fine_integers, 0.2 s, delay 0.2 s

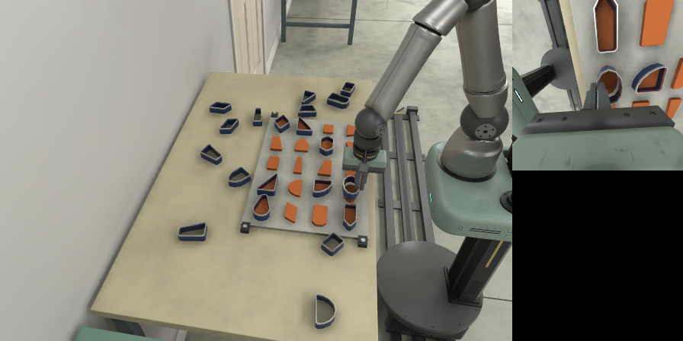R 350 146 54, 0 0 -100, 100 0 0, 3. Base. Camera 441 1004 915, 17 -70 -69, -98 -19 -5
35011,14625,5386,-22178,-22227,-21,295,0,0,0

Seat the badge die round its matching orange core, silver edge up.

35001,14866,3962,-22553,-21842,0,45,-1,-3,0
